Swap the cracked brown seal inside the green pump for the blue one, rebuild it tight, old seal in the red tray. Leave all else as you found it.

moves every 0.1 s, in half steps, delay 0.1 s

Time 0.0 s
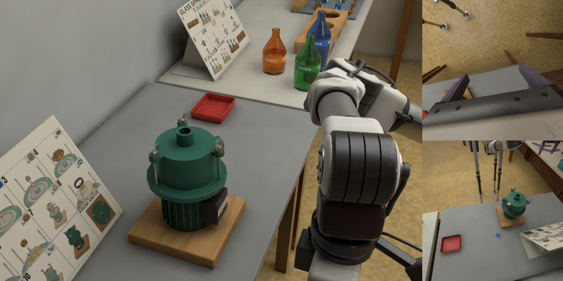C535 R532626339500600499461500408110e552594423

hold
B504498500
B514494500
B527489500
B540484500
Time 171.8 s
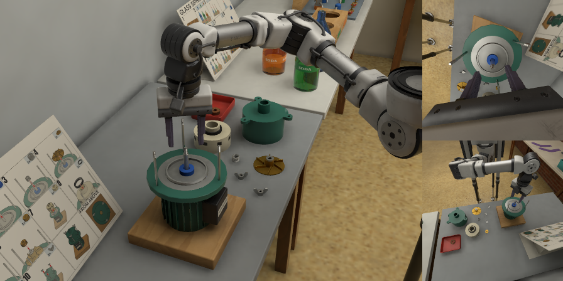C535 R484645464499600499401499487054e549610524

R540480583e578474537
R547500599e584500545
R546504601
R547502599e588500534
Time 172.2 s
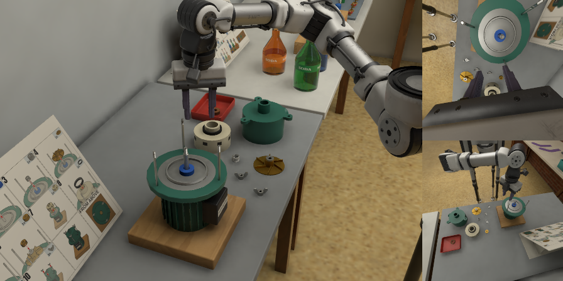C535 R492640482499600499401499487044e563605530

R547502599e594486525
R549502601e584494519
R547504599
R547508599
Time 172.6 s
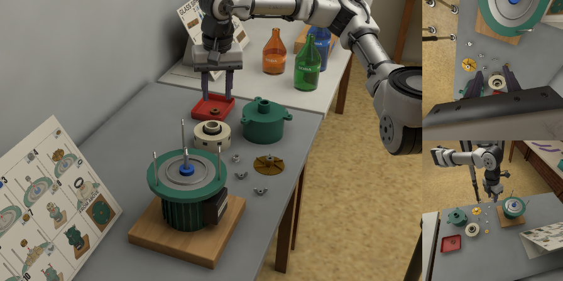C535 R502641503499600499401499487044e582605536

R545518596e575496506
R543538587e570496503
R538560577502500499500
R527584555
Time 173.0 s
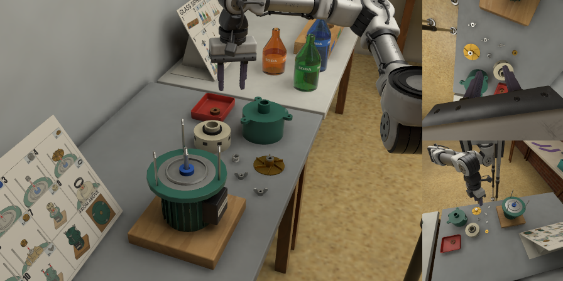C535 R512647523499600499401499487044e598606538

R515598534
R507606512
R502608503
R500610500
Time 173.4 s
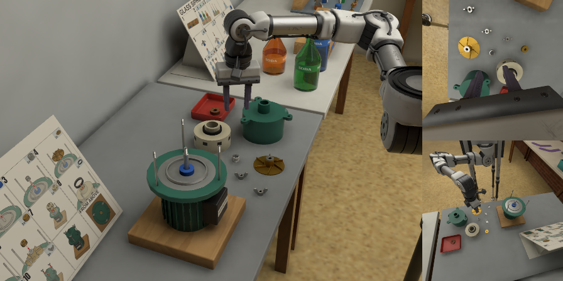C535 R515668529499600499401499488044e604617541

R500608500
R500604497
R500594497500498500500
R500572497
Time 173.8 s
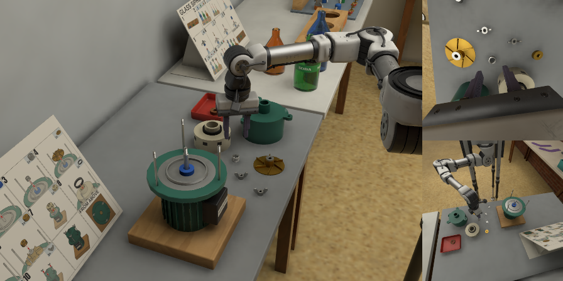C535 R515691529499600500401499488044e604628542

R500546500
R500522500
R500508500
hold
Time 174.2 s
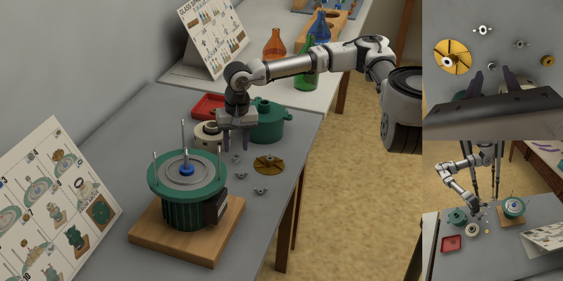C535 R515700529499600500401499487044e604633542

hold
R500516500
R500534500
R500542500
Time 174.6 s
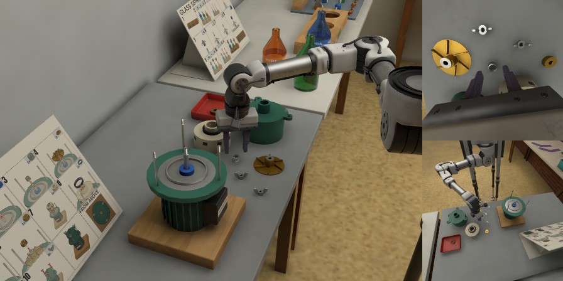C535 R515702529500600500401499487044e604634542

R500538500
R500524500
hold
hold
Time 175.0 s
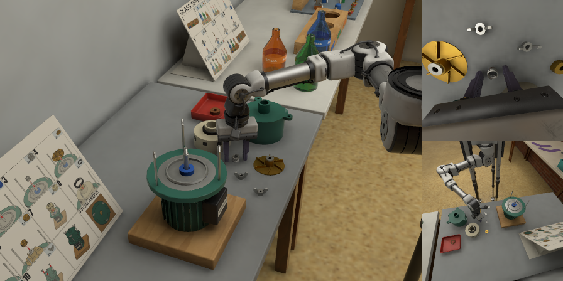C535 R515709529500600500401499487044e603638542

R500500500500500500460
R500500500500500500460
R500500500500500500460
R500500500500500500462
hold
